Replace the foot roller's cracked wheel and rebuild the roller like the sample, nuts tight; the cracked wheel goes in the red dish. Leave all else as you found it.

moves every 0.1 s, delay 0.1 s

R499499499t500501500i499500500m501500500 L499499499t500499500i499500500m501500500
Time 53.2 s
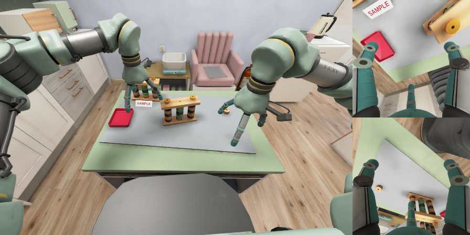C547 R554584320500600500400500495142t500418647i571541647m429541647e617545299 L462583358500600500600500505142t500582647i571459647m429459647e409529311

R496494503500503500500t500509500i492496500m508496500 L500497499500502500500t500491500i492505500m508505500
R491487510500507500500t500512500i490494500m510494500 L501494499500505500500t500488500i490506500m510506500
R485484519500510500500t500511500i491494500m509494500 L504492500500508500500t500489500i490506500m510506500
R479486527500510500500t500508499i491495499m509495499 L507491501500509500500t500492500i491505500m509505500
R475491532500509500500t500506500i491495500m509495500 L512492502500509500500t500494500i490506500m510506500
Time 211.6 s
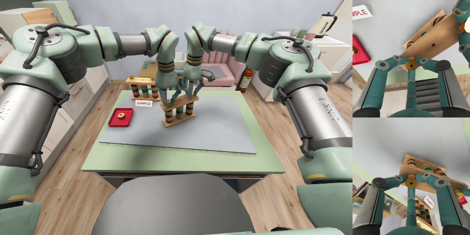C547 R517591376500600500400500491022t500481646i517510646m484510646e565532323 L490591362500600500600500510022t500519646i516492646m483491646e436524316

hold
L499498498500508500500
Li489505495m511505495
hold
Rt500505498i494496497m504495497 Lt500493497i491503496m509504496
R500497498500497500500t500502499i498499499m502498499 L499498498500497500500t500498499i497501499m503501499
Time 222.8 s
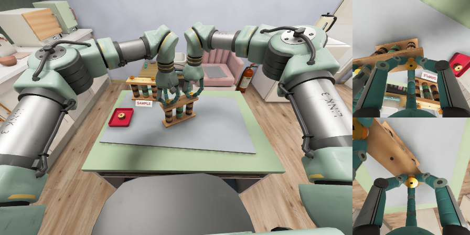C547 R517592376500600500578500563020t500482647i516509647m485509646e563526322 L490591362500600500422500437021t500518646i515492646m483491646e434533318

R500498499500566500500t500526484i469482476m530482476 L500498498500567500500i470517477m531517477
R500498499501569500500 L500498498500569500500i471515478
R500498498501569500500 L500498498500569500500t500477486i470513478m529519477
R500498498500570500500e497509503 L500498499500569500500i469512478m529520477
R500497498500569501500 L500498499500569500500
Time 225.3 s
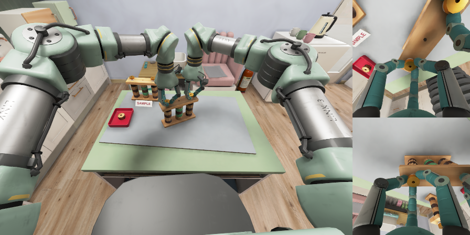C547 R518592375500600499401500511019t500485645i523506647m490510644e565533323 L490591362500600500599500490019t500515644i511483646m483499644e436524316

Rt502522486i457493472 Lt499481489i479535476m537498479
R499497499501498500500t501512494i475494488m512490492 L501498497500499500500t499490495i484517489m520503490
R498497499501496500500t500501500i501499500m501500500 L501498497500496499500t500501500i496499499m498503500
R498497497501490500500t500499500i502500501m500501500 L501498498500491499500t500502500i496498499m497502500
R497497495501484500500t500498499i503501500m499502499 L498498499500484499500t500503500i498498499m496501500
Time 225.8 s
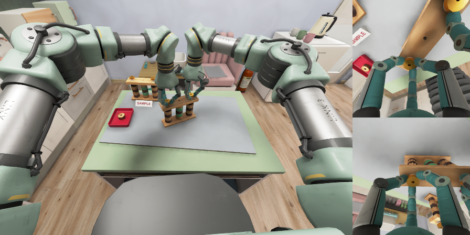C547 R518592376500600500400500507023t500482646i525507647m488510645e565533323 L490591361500600500600500493022t500516644i517484647m483496645e436524316

R497497493500473500500t500497499i502502500m497502499 L496498499500473500500t500504500i499497499m496500499
R498498494500461500500t500495499i503504499m494504500 L496498499500461500500i499497499e499508502
R499498496500452499500t500494500i499504500m492503501 L497498499500451500500t500502500i499496499
R500499498500447499500t500494501i497504500m491502502 L498499499500447500500i500498499
R500499499500445499500t500497501m495500501 L499499499500445500500i500499500
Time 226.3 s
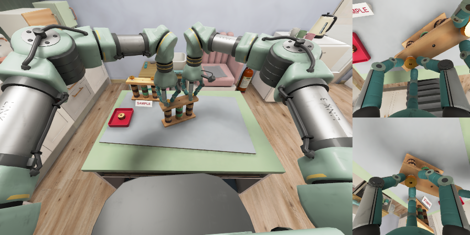C547 R517591375500600500411500454035t500475646i525511647m480513646e565531323 L489590362500600500588500547029t500521645i516480646m479496644e435525316

R500499499500445500500 L499499499500445500500t500499499
R500499498500445500500 L500499499500445500500
R500499498500445500500 L499499498500445500500
R500498498500455500500 L499499498500455500500t500498499
R499498498500472500500 L499499498500472500500
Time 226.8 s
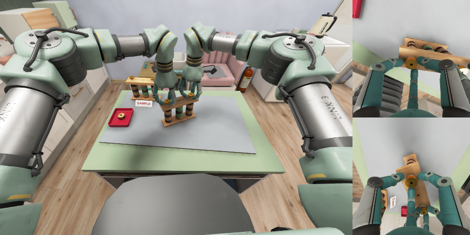C547 R517591375500600500475500403036t500474646i523512647m478513646e565529322 L489591362500600500525500597030t500522644i516480646m479496644e434526317

hold
L500499498500497500500t500498499
Lt500497499
hold
hold
R500499499500503500500t500508500i492496499m507496500 L499498498500503500500t500506503i498512501m506495503
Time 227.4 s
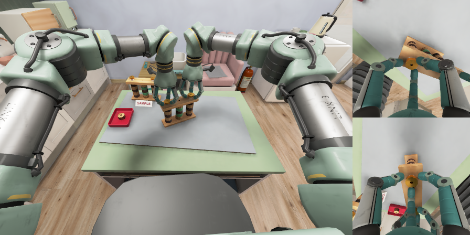C547 R517591374500600500480500402036t500474646i523512647m478513646e565529322 L489591362500600500519500598029t500521644i516480646m479496644e434527317

R500499499500507500500t500511500i489494499m510494500 L499498498500507500500i495513501m509497503
R500499499500513500500t500512500i489495500m510494500 L499499498500514500500m509498502
R500499498500519500500t500501499i496499498m502499498 L499499499500520500500t500490496i490509493m511503494
R499500498500526500500t500510493i483491489m513492490 L500500500500526500500t500478490i479514483m521511484
R499500498500531500500t500521486i471485478m525485480 L500500500501530500500t500471485i471519473m529516475
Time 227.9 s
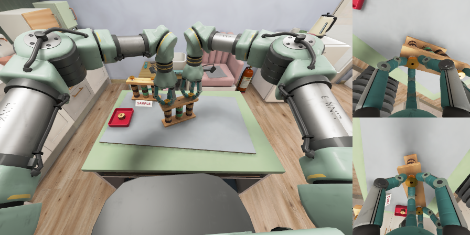C547 R517591375500600500461500408023t500480647i517509647m484510646e565530323 L489591362500600500539500592020t500523645i512490646m486493645e435526317

R500499499501533500500t500520489i475487483m522486485 L501498499501533500500t500474486i473520475m528515477
R500497499501533500500t500518490m518486487 L501497498500534500500i476522478
R500497498500533500500t500521488i472488481m519482485 L500497498500534500500i480524480m526511481
R502497499500534500500t500522486i470485478m523480481 L498498498500533500500t500481490i485515487m514504492
R500497498500534500500t500524486i468485477m524479480 L499499498500533500500t500481490
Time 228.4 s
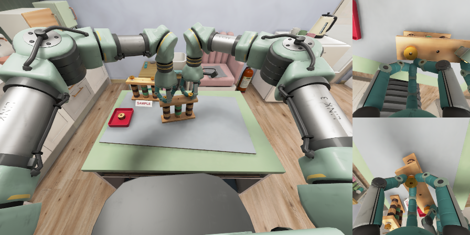C547 R517592375500600500423500436020t500482645i517507645m488512644e565530323 L489591362500600500577500563000t500514642i501493639m499502636e435525316

R500497499500533500500m522478481 L499499499500532500500t500507504i512500508m489490510
R500497498500524500500m521477481 L500498499500523500500t500500503i511501507m490491509
Lt500490498i500508500m501497503
Ri467487476m520476481 L500499498500504500500t500497501i505501502m494494504
Lt500500501i502500501m497498502
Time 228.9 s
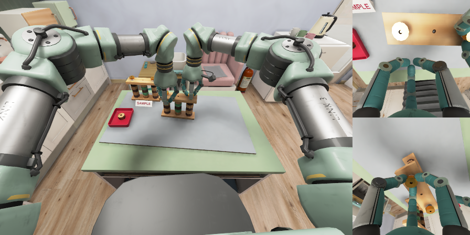C547 R517592374500600500407500462020t500482645i517507645m488512644e565531323 L489591362500600500593500537001t500509644i507496644m494496644e435525316

Lm495497503
R500498498 Lt500504501i504498501m496498502
Rm520475481 L500495499500494500500t500511501i510494501m490494501
L500490499500487500500t500516500i514492500m486492500
L500486500500480500500i512493500
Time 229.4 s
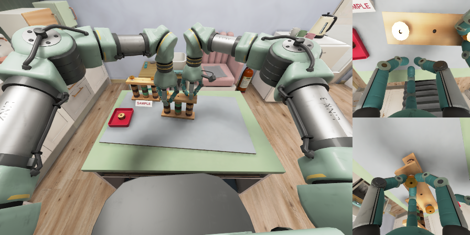C547 R517592374500600500407500462020t500481645i517507645m488511644e565531323 L489590362500600500591500542025t500521647i517490646m483490646e435524316

Rt501524486i467488477m519475481 L499485501500478500500
L499487504500477500500
Rt501524486m519474481 L498489506500477500500
L498491508500476500500
L498493509500476500500
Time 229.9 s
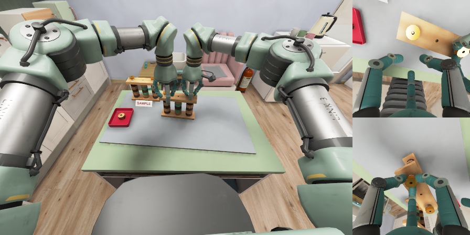C547 R517592374500600500408500462019t500481645i516509645m487510644e565531323 L489585364500600500572500570042t500529646i525486646m475485646e437522316

L498495511501476500500
Rt501525485i471485478m520475480 L498497512501477500500
L497498513501477500500
Rt501525485i476482481m524478480 L497498514500477500500
Rt501526485i478482482 L497498515500477500500
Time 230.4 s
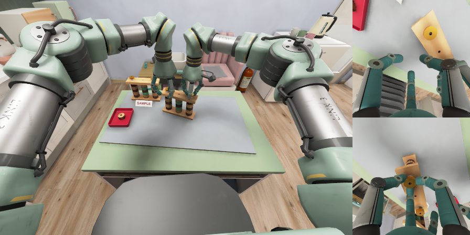C547 R517592374500600500407500462019t500480645i510511643m483506645e565531323 L488584370500600500544500590042t500529646i525486646m475485646e441523316

Ri479481482m525480480 L498499517500477500500
L497500517500477500500
L497500516500477500500
Ri480480482m525481480 L497501513501477500500
L498501508501477500500
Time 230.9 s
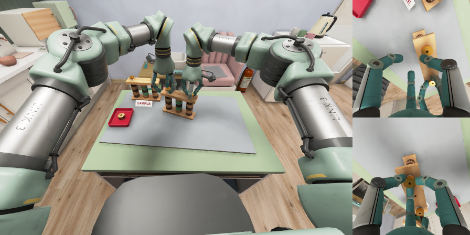C547 R517592374500600500407500462019t500480645i510511644m483506645e565531323 L487584378500600499511501599042t500529646i525486646m475485646e450527317

L499502503501482500500
Ri481479482m525482480
L499499498500496500500
Ri482478483
hold
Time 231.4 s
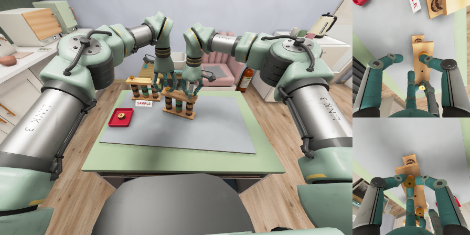C547 R517592374500600500407500462019t500480645i511510644m483506645e566531322 L487585380500600500495500600042t500529646i525486646m475485646e452528317

hold
Rt500527484i482478483m525483481
hold
Ri483477483 L500500497
L499501496
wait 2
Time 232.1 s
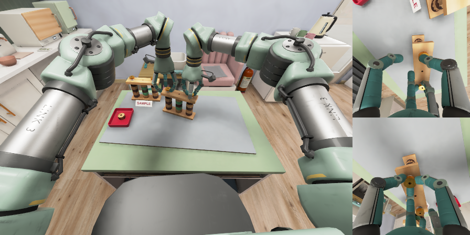C547 R517592374500600500407500463019t500480645i512510644m484507645e565531322 L487585379500600500495500600042t500529646i525486646m475485646e451528317

Rt499527484i484476483m525484482
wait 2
Rt499527484i484475483
R500499495 B502500500
R501499491 B506500500
R501499488t499527483i485475483 B510500500
R501499486 B512500500
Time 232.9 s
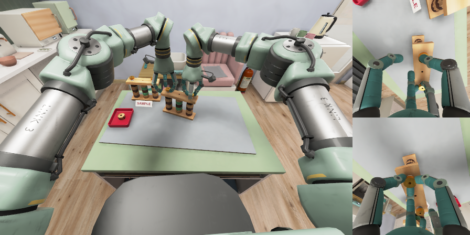C547 R517592373500600500407500463019t500480645i512509644m484507645e567531324 L487585380500600500495500600042t500529646i525486646m475485646e451529319

R501499484 B513500500
R501499483t499528483i485474483m524485483 B514500500
R501499483 B513500500
R501499487 B510500500
R500499490 B506500500
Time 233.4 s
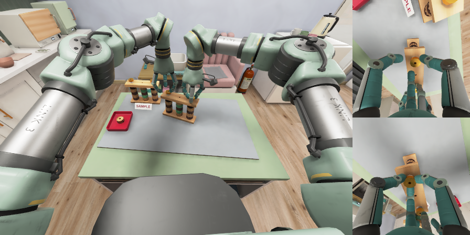C547 R517592367500600500407500463019t500479645i514508644m485507644e572530321 L487586379500600500495500600042t500529646i525486646m475485646e451529318

hold
hold
hold
Rt499528483i485475483m523485483
hold
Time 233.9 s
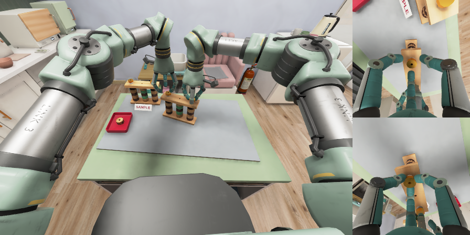C547 R517592366500600500407500463020t500479645i514507644m485507644e572530321 L487585379500600500495500600042t500529646i525486646m475485646e451528317

hold
hold
R500499498500500500500 L505501494500506500500t500499500i499500500m501501500
L509505492500512500500t500497499i496502499m504502499
L510512492500517500500t500488496i485508494m515509494
L506517495501518500500t500496499i495503499m505503499
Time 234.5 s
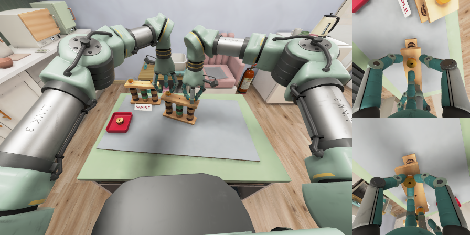C547 R517592365500600500407500463020t500479645i515506644m485507644e572530321 L489586378500600500503500600038t500527646i523487646m477487646e452529317

Rt499528483i484477484 L502514496500514500500t500487495i485509493m515509493
Lt500505503i507496504m493496504
Li508495504m491495504
L499503498500500500500t500508503i510494505m489493505
Lt500504501i506497502m494496502
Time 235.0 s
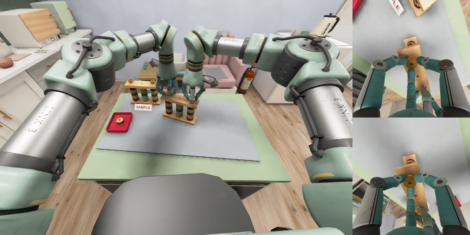C547 R517592366500600500407500463020t500479645i515506644m485507644e572530321 L490591378500600500518500598033t500525646i521488646m479488646e451531318

L499498498t500501500i501500500m499499500
Lm502501499
hold
Lt500495500i495503500m504503500
Rt499528483i485478485m522484484 Lt500488500i489506500m510506500
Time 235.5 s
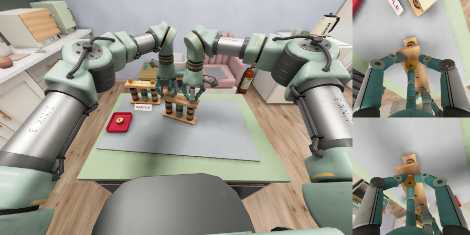C547 R517592365500600500407500463020t500479645i515506644m485507644e572530321 L490591378500600500517500598037t500526647i523487647m477487647e451531318

Rt499527484i485478486 Lt500488500i489506500m510506500
Rt499527484m521485485 Lt500496500i497502499m503502500
Lt500492496i489506494m511506494
Lt500483490i477513485m523513485
Rt499527484i486479486 Lt500474483i468519475m532519475
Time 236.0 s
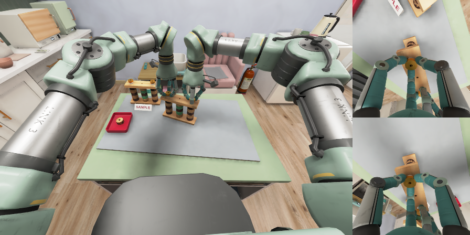C547 R517592365500600500407500463020t500479645i515506645m485507644e572530321 L490591378500600500518500598021t500518646i516490646m484490646e451531318

Lt500475485m530519477
R500499498500501500500 L499498497500501500500i470519477
R500499498500507500500 L499498497500508500500
R500499498500515500500 L499498497500515500500
R500499498500521500500 L499498497501521500500
R500499498500523500500t499527484i485480487m519483485 L500498497501523500500
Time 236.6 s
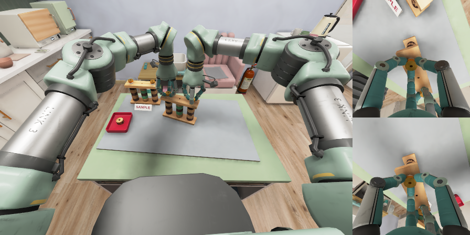C547 R517592365500600500403500476020t500480645i517505645m486508644e572531321 L490591378500600500531500595020t500517646i513489646m483491646e451531318

R500499498500524500500 L499498497500524500500i473521478m531517478
R500499499501523500500 L500498497500523500500
R500499499501516500500t499527484i481484486m515480486 L500498497500516500500i477523479m533514478
L500498497500509500500
Rt499526484i478487486m512478487 Li479525480m535511477
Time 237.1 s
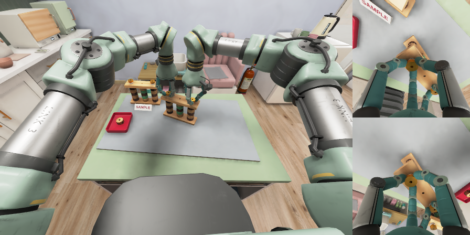C547 R517592365500600500400500503021t500480645i521502645m490510643e573531321 L490591378500600500555500584020t500517646i511487645m480495646e451531318

R500499498500501500500
Ri477488486m511477487 Li479526480m536510477
hold
R500499499t500526484i475489485m512478487 Lt499477486i475514481m537511476
R499499499500501501500t500527484i473486484m516490490
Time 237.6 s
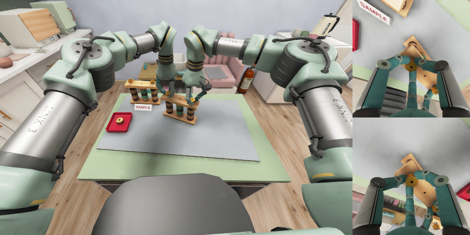C547 R518592365501600500400501504020t500482643i522504646m485499642e573532321 L489591378500600500556500583019t500516645i515497645m480493646e451531318

R498498500501507501500t500525484i471483481m513500495 Lt499478487i473512481
R497498500501515500500t500523485i470481479m510507499
R497498500501521500500t500521487i469480478 Lt499479488i472512481
R496498500501523500500
R496498500501523500500t500520487i468482478m511506498
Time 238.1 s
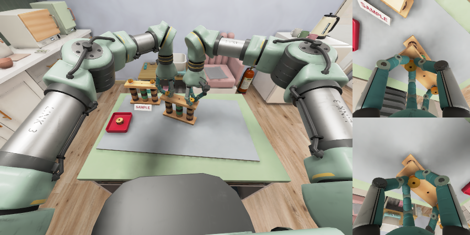C547 R518592365500600499402500521017t500486642i524503646m489494640e573532322 L489591378500600500555500583019t500515645i516496645m481491647e451531318

R497498500501523500500 Lt499480488i471511481
R497498499501524500500t500519488i465486478m510506498 L501499496
R497498499501523500500
R496498499501516500500i462490477 Lt499480488i470510480m536514475
hold
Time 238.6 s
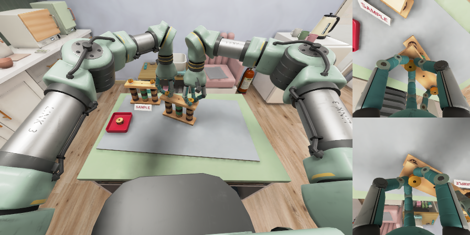C547 R518592365500600500416500555016t500488642i527497645m491498640e573534322 L489591378500600500556500583019t500514645i516495645m481491647e451531318

Rt501517489i460494478m509504498
hold
R496497500500500500500t501516490i459496478m510504498 Lt499481489i468510480
Rt501516489i458497477m510504497
Rt501516490i458497477m511504497
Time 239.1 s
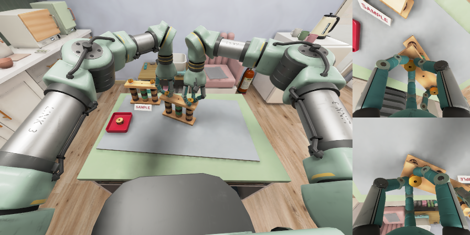C547 R518592365500600499417501556015t500489641i527498645m491500641e573534322 L489591379499600500556500583019t500514645i516495646m482490646e451531318

Rt501512493i465495482m508502498 Lt499486492i475507486m528513483
Rt500504498i488498496m503501499 Lt500495498i491503497m511504496
Rt500499500i501500500m499500500 Lt500501500i501500500m499500500
Rt500498500i501501500m498501500 Lt500502500i501499500m498499500
Rt500497500i501502500m497502500 Lt500503500i502499500m497498500
Rt500497499i502503500m496502500 Lt500504500i501499499m496498500
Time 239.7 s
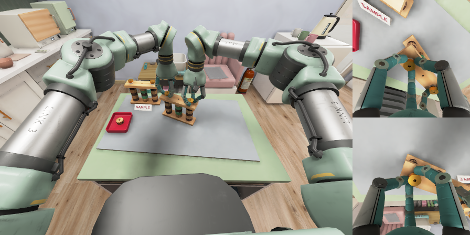C547 R518592365500600499417501556021t500485643i531498645m490500641e573534322 L489591378500600500556500583025t500517645i520493647m480489647e451530318

Ri501503500 Lt500508501i503495499m497498500
Li503494499
Lt500506501i502493500m500499500
Ri499500500 Li501497501
R498498498501499500500
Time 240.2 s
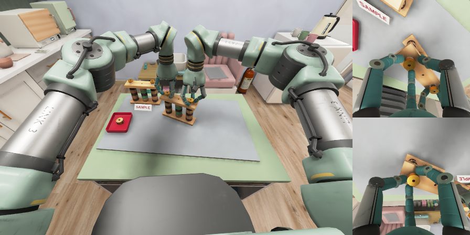C547 R517592365500600499417500556027t500482642i532500645m486502642e573534322 L490591378500600500556500583037t500525646i523486646m477487647e451531318

R497498496500492500500i499499500 L497499497500497500500
R496497493500482500500t500502500 L496499497500493500500
R496497493500466500500m502500500 L496499497500487500500
R497497495500451500500 L497498497500482500500
R498498498500441500500t500503499 L498499497500478500500
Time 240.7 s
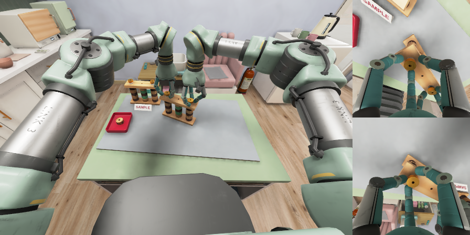C547 R517591364500600500404500527026t500482643i531500645m485501642e573532321 L489591378500600500546500589037t500526646i523486647m477487647e450530318

R499499499500440499500 L499499498500478500500
R499499499500457500500m503502500 L499499498500484500500
R499499498500477500500
Rm503502499
R500499498
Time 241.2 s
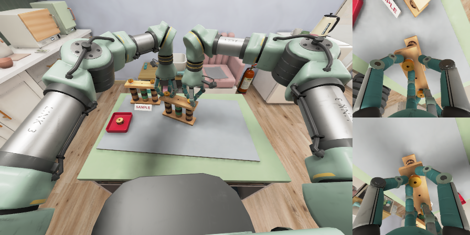C547 R516591364500600500404500471024t500485642i531500645m487502642e572530321 L489591378500600500526500596037t500526646i523486647m477487647e450531318

hold
hold
hold
Rm501500499
L498499498
Rm501499499
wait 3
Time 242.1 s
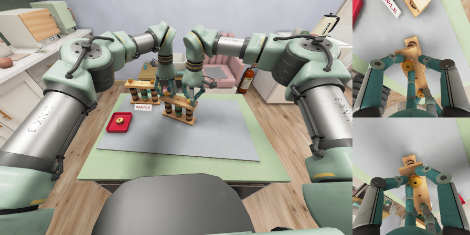C547 R517591364500600499404500471024t500485642i531500645m486502642e573530321 L489591378500600500526500596037t500526646i523486647m477487647e450531318

R500498499t500496501i501504500m497504501 L501499499
R501498500t500486504i503512501m486513504 L501499501
Rt500484504i503512501m482516504 L502499501
Rt500486503i501511501m482517503
Ri499508501m490509502
Rt500496501i498506500m498502501
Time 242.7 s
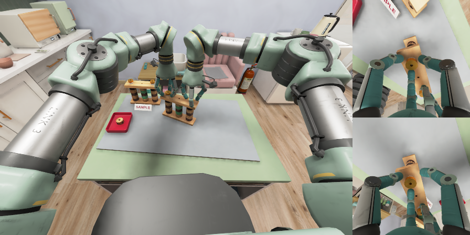C547 R517591364500600499404500471052t500468646i532512647m469518646e572530321 L489591379500600499527501596037t500526646i523486647m477487647e453532318

Rm502498501
Rt500503501i495499500 Lt500497501i496503500m504502500
R499499500t500512500i489495500m509494500 L498499498t500496501i495503500m505503500
R499499501t500512500m510494500 L498499499t500495500m505503500
R499499501t500511500i489494500m511494500 Lt500498499i498501499m502501499
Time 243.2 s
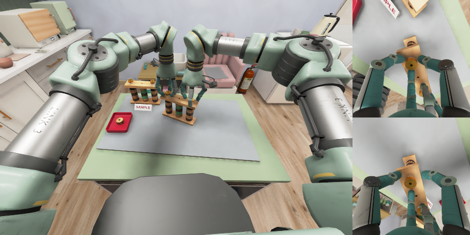C547 R517591365500600499404500471043t500473647i525514647m472516647e572530321 L489591379500600500527500596030t500523647i520488647m480489647e453532318

R499499500501501500500t500505500i495497500m509495500 L499499498501501500500t500490496i488507494m512507494
R499498499501507500500t500503500i496498500m505497500 L499499498501508500500t500482492i478513488m522513487
R499498499501515500500t500503499i497498499m503498499 L498498498501515500500t500476487i470517479m531518478
R499498499500521500500t500508496i490494495m508495495 L498498498500521500500t500481490i476515484m526515483
R499499499500524500500 L499498497500523500500t500485492i482513488m522512487
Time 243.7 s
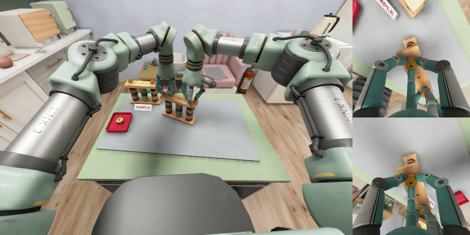C547 R517591365500600500402500481025t500480647i518510647m482511647e572531321 L489591380500600500536500593020t500518645i514490645m483491646e453532318

R499498499500524500500t500505498i493497497m504497498 L499498497500524500500t500484492
R500498498500524500500t500506498i490496496m505496498 L499498496500524500500i483516488m525510486
R500498498500523500500t500511495i484494492m509493495 L499498496500524500500t500482491i482517487m527509485
R499498498500522500500t500514494i479492489m513492493 L500498496500523500500t500483491i484517488m527507485
R499498499500516500500t500514493i478492488m513491492 L500498496500517500500t500484492i485516489m527506486
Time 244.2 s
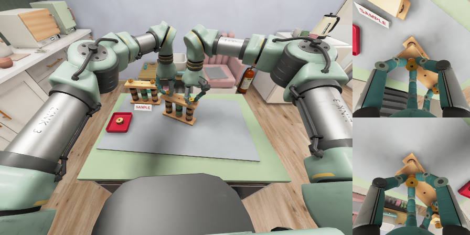C547 R517591365500600500401500516021t500482646i519508647m485509645e572532321 L489591380500600500565500576020t500518645i513490645m481494646e453531318

R499498499i477494488 Lt500486493i487514491m527504487
Rt500512494i477496489m509491494 Lt500487493i488513491m526502488
Ri478497490m507492496 Lt500487494i489513492m525501489
Rt500511495i478498490m506491496 Lt499488494m524500489
Lm522500490
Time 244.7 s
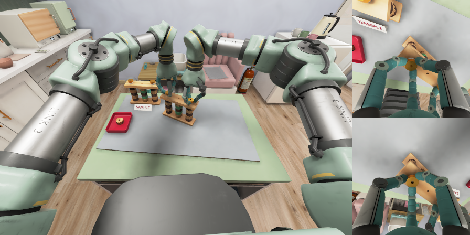C547 R517591365500600499403500526021t500483645i520507647m486510645e572532321 L489591379500600500574500568020t500518645i516490645m483494646e453531318

Lm520500491
R499498499501501500500t501513493i473494486m511489492 L498499497500501500500t499484492i480517486m525504487
R500498500501504500500t501524485i461486472m525482480 L498499497500504500500t499472482i466524470m537513471
R500498500501509500500t501534476i453480456m535476465 L498499497500508500500t500463472i458528455m544519456
R500498500500514500500t501534475i452480454m536476464 L498499497500514500500m544518457
R500498499500518500500t501534474i451480451m536475462 L498498497500518500500t500465474m543517459
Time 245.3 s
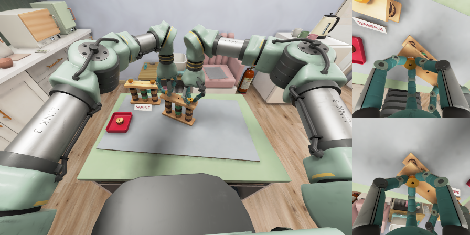C547 R517591365500600500405500531019t500485644i520507646m487510644e573532322 L489591379500600500577500564018t500517645i517490645m486494644e453531318

R500498499500520500500t501533475m535474463 L498498497500520500500t500465474i458528454m543516459
R500498499501521500500t501532476i450482452m535472463 L498498497500521499500t500465473i458530453m544515458
R499497499501521500500t501533475i452484452m537470459 L499498497500521499500i459532452m545513457
R499497499500520499500t501533475i451485451m537468458 L498498496500520499500
R499497499500515499500t501533475i450487451m536467458 L498498496500515500500i461535451m546511456
